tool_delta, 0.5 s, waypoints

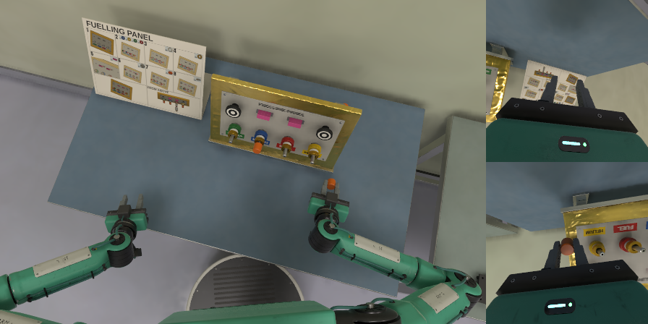R 274 1159 235, 26 56 79, -96 5 28, 25. L -343 1162 194, -6 64 76, -100 -1 -8, 38. Base. Camera 1324, 0 97 26, 100 0 0

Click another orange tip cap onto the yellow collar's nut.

R466575477496468505475 L500501500 B500500500
